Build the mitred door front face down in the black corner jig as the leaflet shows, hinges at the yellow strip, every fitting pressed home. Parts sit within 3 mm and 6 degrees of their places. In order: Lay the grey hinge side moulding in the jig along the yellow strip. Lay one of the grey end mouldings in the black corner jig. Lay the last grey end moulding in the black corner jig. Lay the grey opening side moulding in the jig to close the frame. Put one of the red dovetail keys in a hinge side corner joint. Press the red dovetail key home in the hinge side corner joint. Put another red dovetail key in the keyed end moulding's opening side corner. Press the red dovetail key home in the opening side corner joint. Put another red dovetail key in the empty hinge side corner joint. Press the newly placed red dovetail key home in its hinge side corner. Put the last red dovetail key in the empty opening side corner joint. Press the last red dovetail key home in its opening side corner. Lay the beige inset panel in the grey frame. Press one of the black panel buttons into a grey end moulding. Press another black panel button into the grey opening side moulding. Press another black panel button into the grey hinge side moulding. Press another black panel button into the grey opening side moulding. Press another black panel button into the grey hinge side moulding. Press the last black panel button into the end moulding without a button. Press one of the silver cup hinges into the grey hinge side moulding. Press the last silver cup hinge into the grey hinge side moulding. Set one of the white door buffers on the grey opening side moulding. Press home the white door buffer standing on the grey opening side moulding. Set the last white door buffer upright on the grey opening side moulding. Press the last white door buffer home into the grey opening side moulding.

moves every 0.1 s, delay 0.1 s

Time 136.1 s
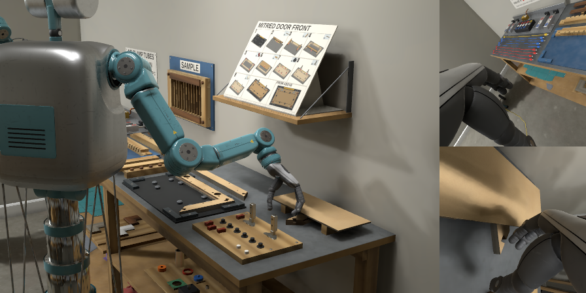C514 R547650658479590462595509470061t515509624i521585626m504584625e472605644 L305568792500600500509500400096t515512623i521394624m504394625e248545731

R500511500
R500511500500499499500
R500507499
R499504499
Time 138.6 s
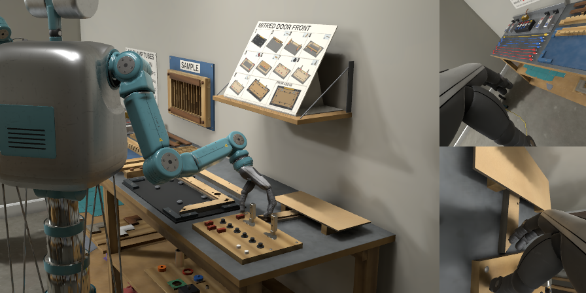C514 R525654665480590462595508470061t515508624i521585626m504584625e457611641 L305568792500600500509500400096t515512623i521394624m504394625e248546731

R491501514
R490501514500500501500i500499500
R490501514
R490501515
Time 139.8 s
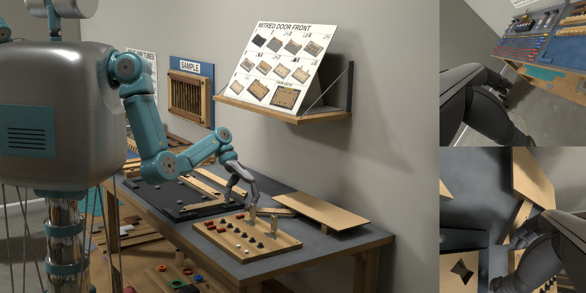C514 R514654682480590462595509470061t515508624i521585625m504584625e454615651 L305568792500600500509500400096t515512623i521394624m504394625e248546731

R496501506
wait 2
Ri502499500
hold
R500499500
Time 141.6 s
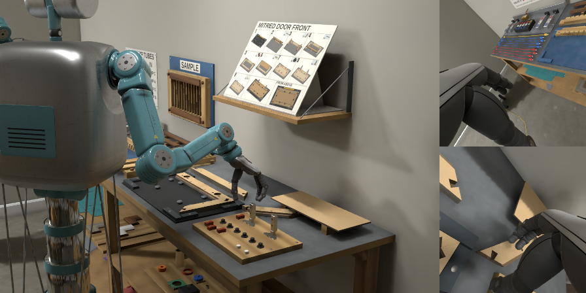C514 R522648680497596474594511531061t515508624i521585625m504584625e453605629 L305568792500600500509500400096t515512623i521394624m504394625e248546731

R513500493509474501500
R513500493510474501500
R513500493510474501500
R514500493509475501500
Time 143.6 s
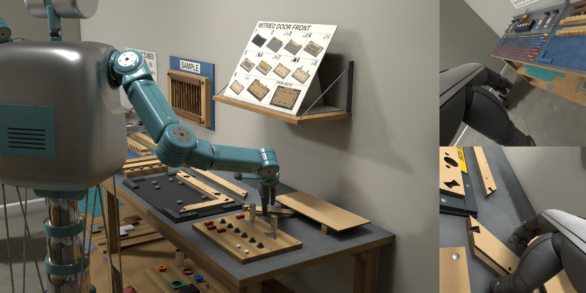C514 R536655675503599510525489596061t515508624i521585625m504584625e469590621 L305568792500600500509500400096t515512623i521394624m504394625e248546731

R500505499
R500502500
hold
hold
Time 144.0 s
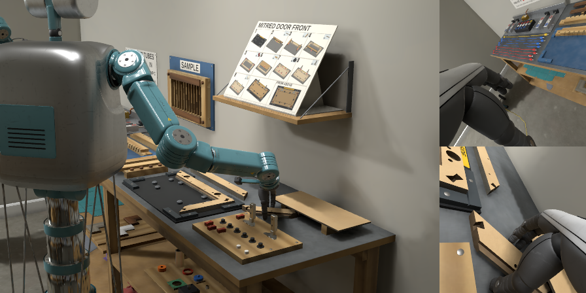C514 R536658675503599510525490596061t515508624i521585625m504584625e469591622 L305568792500600500509500400096t515512623i521394624m504394625e248546731

Rt500506500i500495500m500495500
hold
Ri500495500m500495500
Rt500505500i500495500m500495500
Rt500505500i500495500m500495500
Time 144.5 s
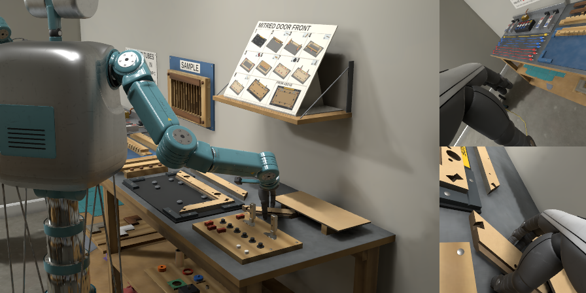C514 R536658674503599510525490596053t515512624i521580625m504580625e469591622 L305568792500600500509500400096t515512623i521394624m504394625e248546731

Ri500495500m500495500
Rt500504500i500495500m500495500
Rt500504500i500495500m500495500
Rt500504500i500495500m500495500
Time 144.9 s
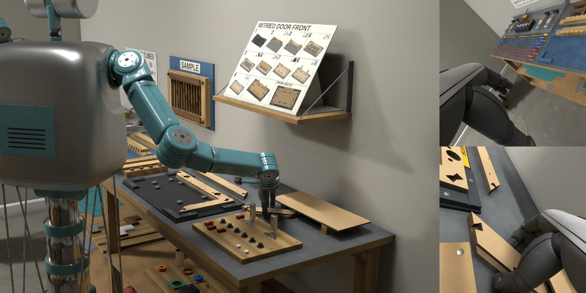C514 R536658675503599510525490596045t515515624i521575625m504575625e469591622 L305568792500600500509500400096t515512623i521394624m504394625e248546731

Rt500506499m500498499
Rt501520496i499489497m500495498
Rt503533491i499481494m501490496
Rt503537489i499478493m501488496
Rt504537489i499477493m501487496
hold
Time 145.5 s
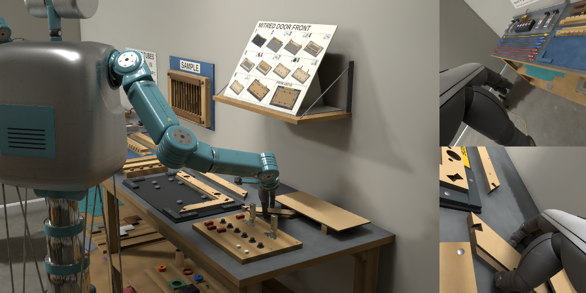C514 R536658675503599510525490596039t515518624i521572625m504572625e469591622 L305568792500600500509500400096t515512623i521394624m504394625e248546731

hold
hold
R500499498500506500500
R499498495500512500500
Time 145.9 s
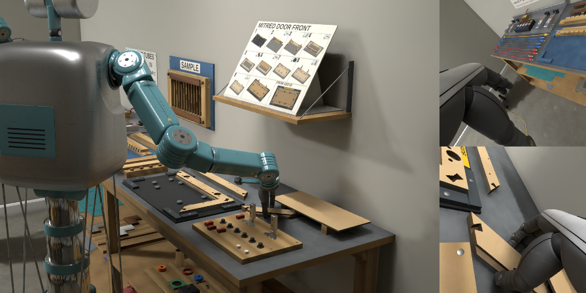C514 R536658675503599510525490596039t515518624i521571625m505572625e469591622 L305568792500600500509500400096t515512623i521394624m504394625e248546731

R499497493500515500500
R500496494501515500500
R500497496501515500500
R501499497500515500500
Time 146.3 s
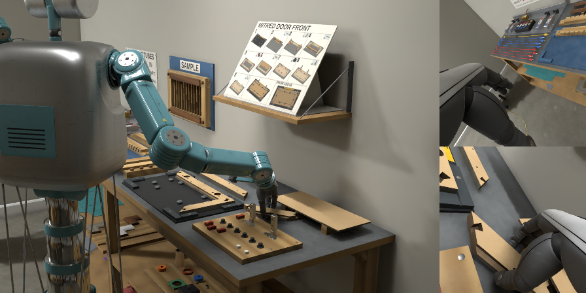C514 R536657672504599510543490590039t515518624i521571625m505572625e464591618 L305568792500600500509500400096t515512623i521394624m504394625e248546731

R501500498499514501500e494495493
R500498499499514501500
R498494499500512500500
R495490498500509500500
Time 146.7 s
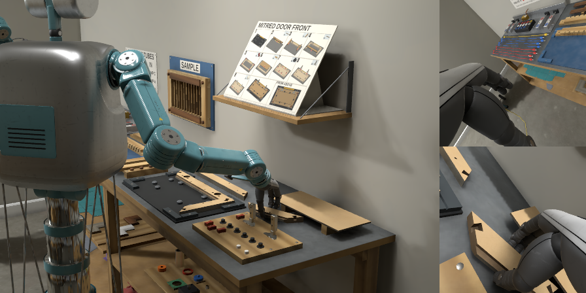C514 R537656671505600508561491578039t515518624i521571625m505572625e461590616 L305568792500600500509500400096t515512623i521394624m504394625e248546731

R494483498501505499500
R493479500
R486476509500499500500
R477475521500496500500
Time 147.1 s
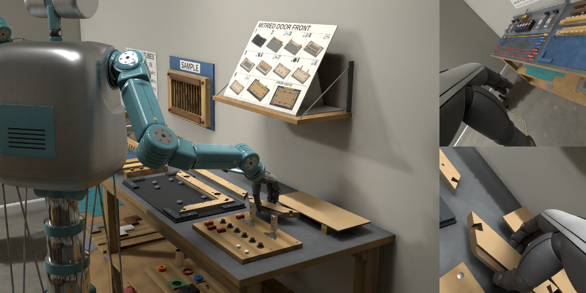C514 R534650671507599508568489573039t515518624i521571625m505572625e456588613 L305568792500600500509500400096t515512623i521394624m504394625e248546731

R470475529500493500500e486507501
R465477533500491500500e487511504
R463482536500489500500
R462488537500486501500
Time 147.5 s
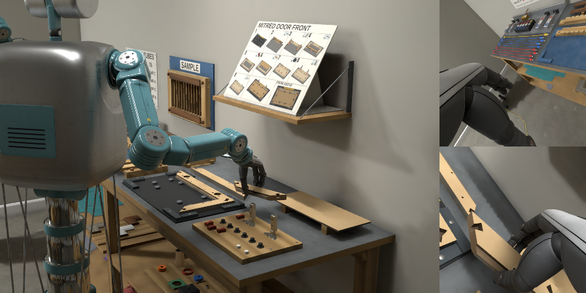C514 R522640682506599508561489578039t515518624i521571625m505572625e451590612 L305568792500600500509500400096t515512623i521394624m504394625e248545731

R461494538500483501500
R460498538500482500500
R460500539500481500500
R460500539500481501500
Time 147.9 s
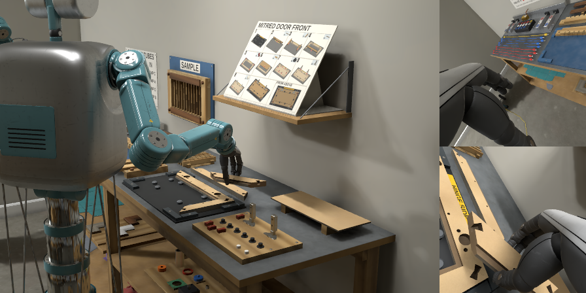C514 R506637697504600509542490590039t515518624i521571625m505572625e453591613 L305568792500600500509500400096t515512623i521394624m504394625e248546731

R460500538500481501500
R460499538500481500500
R461499538500482500500
R461499538500482500500
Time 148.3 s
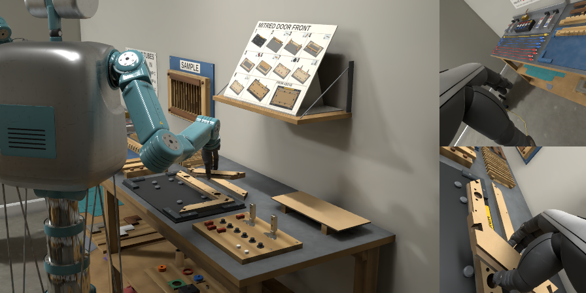C514 R489637713502600509516491598039t515518624i521571625m505572625e460593619 L305568792500600500509500400096t515512623i521394624m504394625e248546732

R460500538500481501500
R460500538500481501500
R461499539500482500500
R461499539500482500500
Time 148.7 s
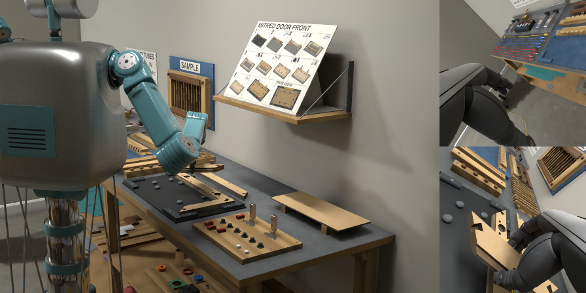C514 R472637729499600509489491599039t515518624i521571625m505572625e470598631 L305568792500600500509500400096t515512623i521394624m504394625e248546732

R460501538500482501500
R460503538500482501500
R461508538501485500500
R463515537501488500500
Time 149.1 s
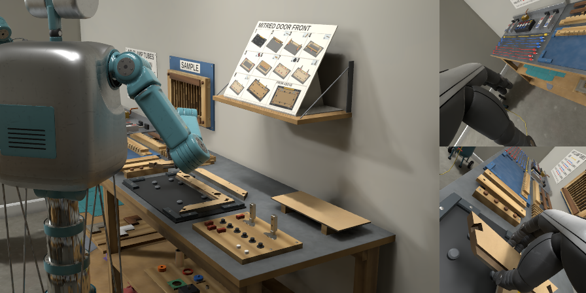C514 R455637745497600508464492593039t515518624i521571625m505572625e477604650 L305568792500600500509500400096t515512623i521394624m504394625e248546732

R465521533500492501500
R470523528500494501500e478516530
R479523520
R488520512
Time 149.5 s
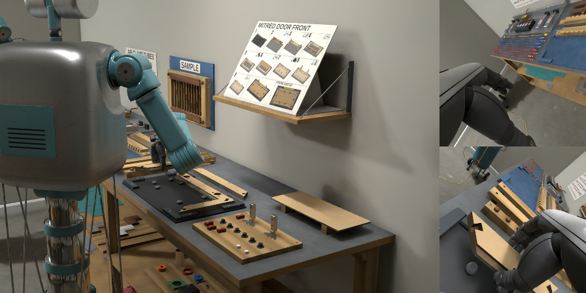C514 R441645759496600507452492587039t515518624i521571625m505572625e471611667 L305568792500600500509500400096t515512623i521394624m504394625e248546732

R495512505501499500500
R498504501
hold
hold
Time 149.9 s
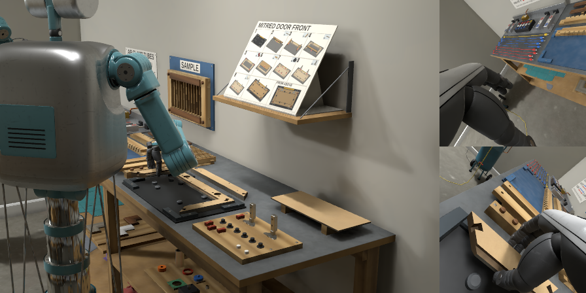C514 R438651762496600508450492586039t515518624i521571625m505572625e468612669 L305568792500600500509500400096t515512623i521394624m504394625e248546731

hold
R500501500t503537488m499488497
R500503499500501499500
R501505499500501498500
R501505498
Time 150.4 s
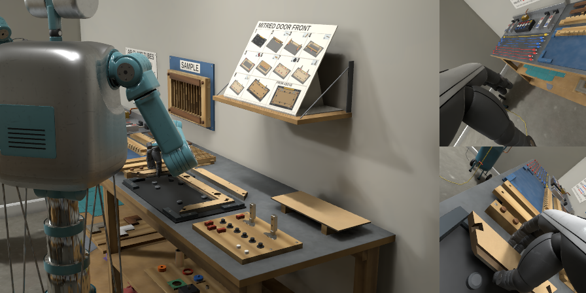C514 R438651762497600508451492587039t515518624i521571625m503572625e467613669 L305568792500600500509500400096t515512623i521394624m504394625e248546731

R501505498
R501505499
R501506499
R500506500
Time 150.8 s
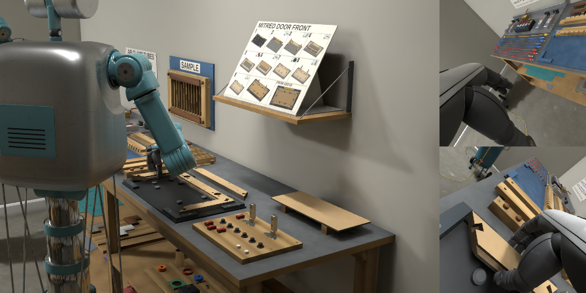C514 R438653761498600508451492587039t515518624i521571625m503572625e467613668 L305568792500600500509500400096t515512623i521394624m504394625e248546731

R500506500
R500505500
R500503500
hold
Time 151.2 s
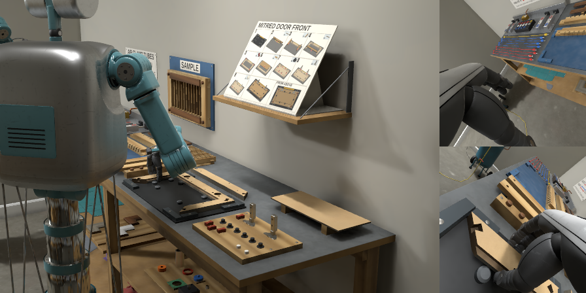C514 R438656761498600508451492587039t514518624i521571625m503572625e467613668 L305568792500600500509500400096t515512623i521394624m504394625e248546731

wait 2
L500501500
L501503501
L503505501500501501500
L504508502500502501500e502508503
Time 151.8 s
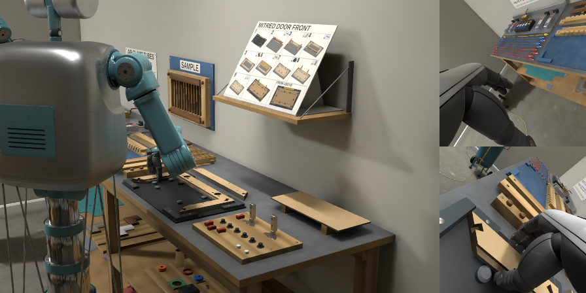C514 R438656761498600508451492587039t514518624i521571625m503572625e467613668 L305568792500600500509500400096t515512623i521394624m504394625e248546731

L504511502e501513503
L504514501500501500500e502512502
L504514501500501500500e502514502
L502515501e500515499
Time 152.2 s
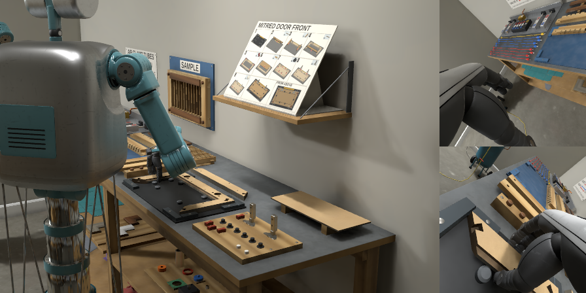C514 R438656761498600508451492587039t514518624i521571625m503572625e467613668 L307573793499600500507500400096t515512623i521394624m504394625e249550733

L501517500e500517498
L499516500e501517497
L498515499500499499500e500516494
L496514498e499513492
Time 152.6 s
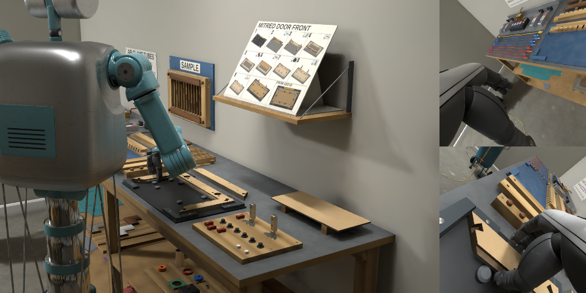C514 R438656761498600508451492587039t514518624i521571625m503572625e467613668 L307580793500600500507500400096t515512623i521394624m504394625e250556732

L496512498500499500500e499512493
L496510499500498500500e500509495
L497506499e500506496
L498503499
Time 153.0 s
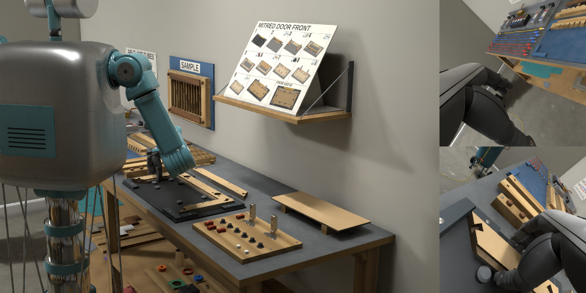C514 R438656761498600508451492587039t514518624i521571625m503572625e467613668 L305585792501600500509500400096t515512623i521394624m504394625e250561729

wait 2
Rt503532491i500481495m501489497 L500500500
R500500500t501514498i500492499m500496499
Rt500499500i500501500m500501500
R500498500t500499500
R500488500t500499500i500502500m500502500
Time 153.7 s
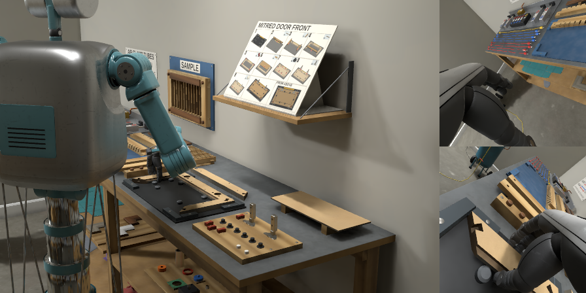C514 R438656761498600508451492587041t514517624i521572625m503573626e467613668 L305585792501600500509500400096t515512623i521394624m504394625e249562729

R502477500t500499500i500502500m500502500
R508471498499505500500t500496500i500504500m500504500
R516472495499510500500t500494500i500508500m500508500
R527478491499517501500t501496500m501507500
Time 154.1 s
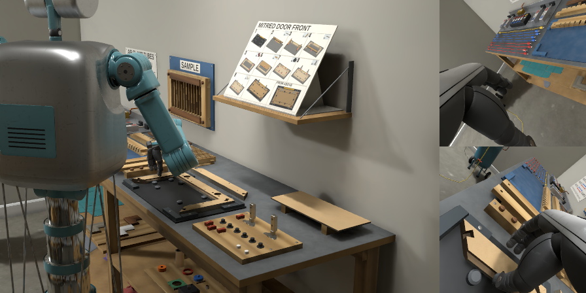C514 R440648761498600507453493588046t514515624i521575625m503575626e469612668 L305585792501600500509500400096t515512623i521394624m504394625e249562729

R536484488498523501500
R541486487498526500500t501500500e495501482
R541487487498527500500t500501500
R541487487498527500500
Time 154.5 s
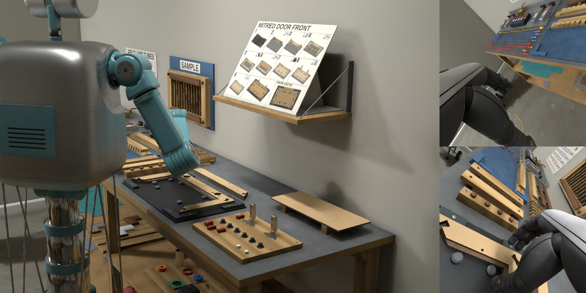C514 R453640756499600506481494598056t515511624i521582625m504582626e469611661 L305585792501600500509500400096t515512623i521394624m504394625e249562729

R541487487498526500500
R542487486498526500500
R541487487498526500500
R539488487498525500500
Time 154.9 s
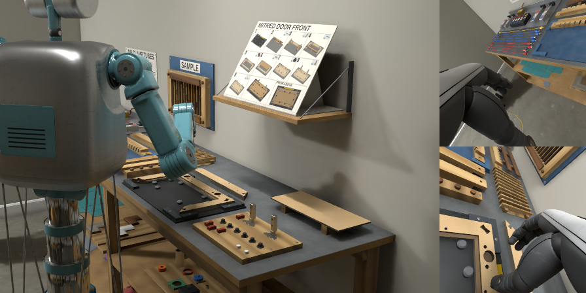C514 R471635751500600503520497598055t515512624i521582625m504582626e467611657 L305585792501600500509500400096t515512623i521394624m504394625e249562729

R536489489498523500500
R530491491498519500500
R522493493498514500500
R512496496499508500500
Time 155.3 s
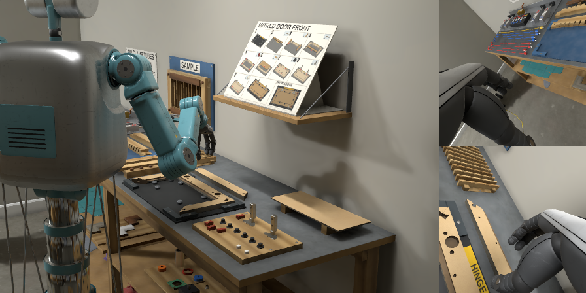C514 R486630746500600501551499586055t515512624i521582625m504582626e467612659 L305585792501600500509500400096t515512623i521394624m504394625e249562729

hold
hold
hold
B500500498
B499499493
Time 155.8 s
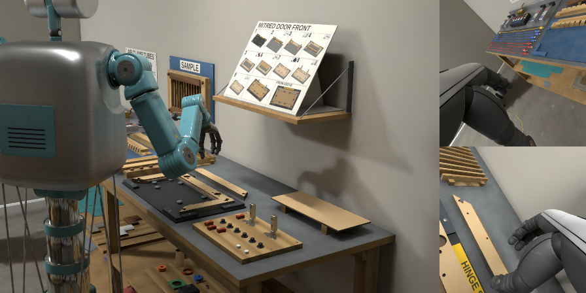C514 R489629745500600500557500582055t515512624i521582625m504582626e467612660 L305585792501600500509500400096t515512623i521394624m504394625e249562729

B497497485
B495496477
B493494469
B491493462
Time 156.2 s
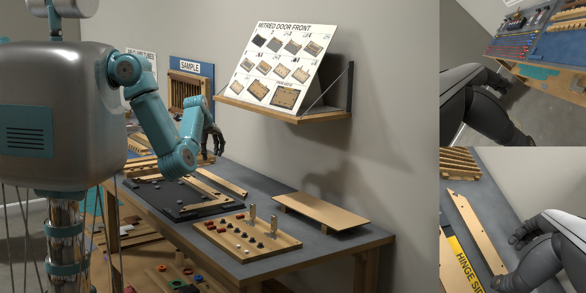C514 R492629739500600500560500580055t515512624i521582625m504582626e467612654 L311585793501600500505500400096t515512623i521394624m504394625e253562733

B490492455
B489491449
B488490443
B486489437
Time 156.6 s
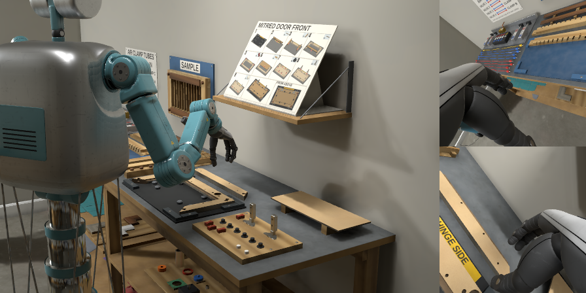C514 R502629717500600500570500571055t515512624i521582625m504582626e465612637 L329585795501600500491500400096t515512623i521394624m504394625e263562743

B485488433
B484487429
B483487425
B483487422
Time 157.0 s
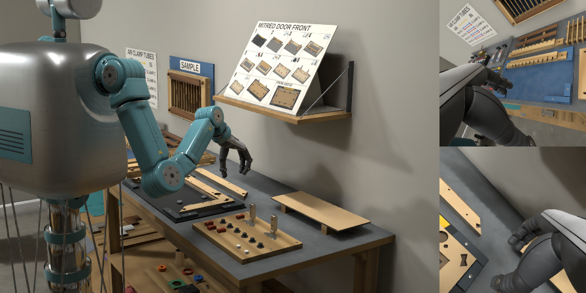C514 R511629682500600500583500555055t515512624i521582625m504582626e458612611 L358585794500600500471500404096t515512623i521394624m504394625e283562756

B482486420
B482486419
B482486418
L500500500 B482486419
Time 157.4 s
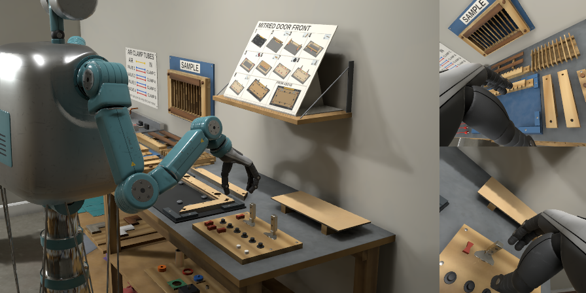C514 R512629639500600500594500533055t515512624i521582625m504582626e443612583 L391585785500600499449500414096t515512623i521394624m504394625e309562767

B482486420
B482486422
B483487424
B484488427
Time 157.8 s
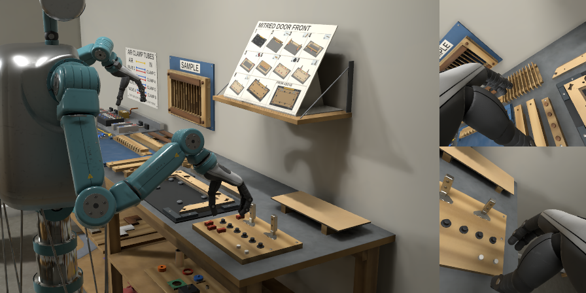C514 R502629596500600500600500509055t515512624i521582625m504582626e422612559 L420585768500600499429500430096t515512623i521394624m504394625e337562770

B485488431
B486488436
B487490442
B488491448
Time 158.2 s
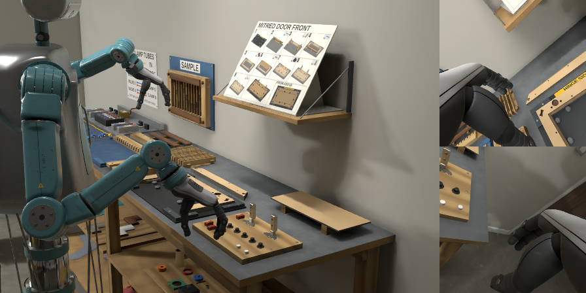C514 R485629563500600500599500488055t515512624i521582625m504582626e399612543 L442585748500600499416500446096t515512623i521394624m504394625e361562768

L500500501500500500500 B490492454
B492493460
B493494467
B495495475
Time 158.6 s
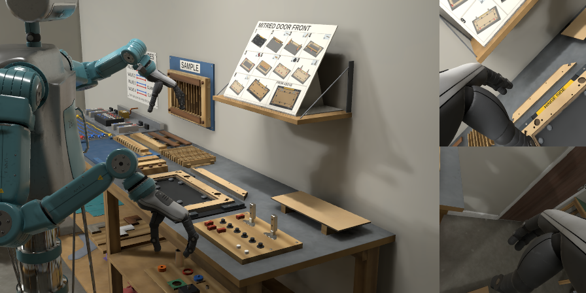C514 R469629542500600500596500473055t515512624i521582625m504582626e381612535 L454585731500600500409500459096t515512623i521394624m504394625e377562764

B496497483
B498498491
hold
hold
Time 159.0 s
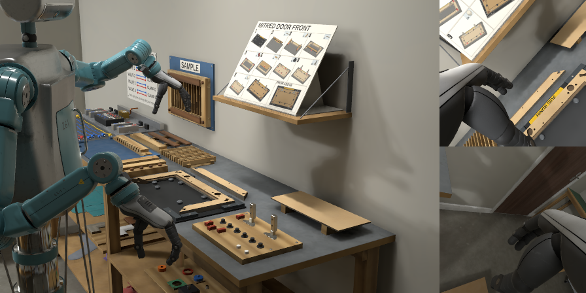C514 R462629535500600500595500468055t515512624i521582625m504582626e374612533 L458585725500600500407500464096t515512623i521394624m504394625e383562761

hold
hold
hold
hold
L507511505500499500500t500496501i500505501m500505500
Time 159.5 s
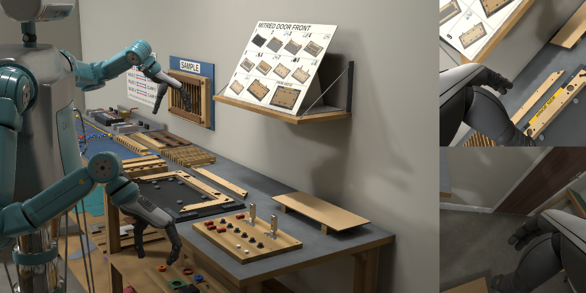C514 R463629535500600500595500468055t515512624i521582625m504582626e375612533 L458585725500600500407500464096t515512623i521394624m504394625e383562761

L515523510t500490501i500510501m500511500
L522534516500498500500t500489501i500512501m500512500
L527540519500497500500t500488500i500512500m500512500
L530545521500496499500t500488500i500511500m500512500
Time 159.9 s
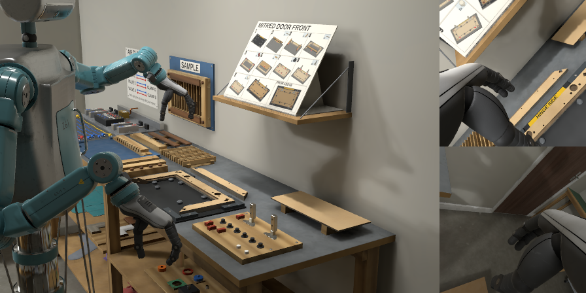C514 R463629535500600500595500468055t515512624i521582625m504582626e375612533 L464593728499600499407499463085t515503624i521404626m504403625e383566760

L532547521500496499500t500494500i500503500m500502500
L532548521501497499500t501478499i500514500m500508499
L532547521501497499500t500497500i500502500m500503500
L531547522501497499500t500486499i500509499m500507499
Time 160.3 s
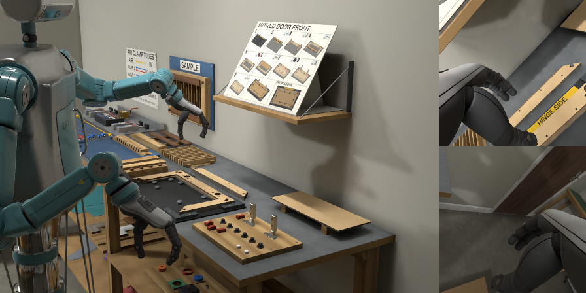C514 R463629535500600500595500468055t515512624i521582625m504582626e375612533 L477613737499600499409499458064t516491624i521414626m504411625e388577755

L531547522501496499500t499507500i500496500m500500501
L531547522501496499500i500497500
L531546521500497499500
L528541519500497499500
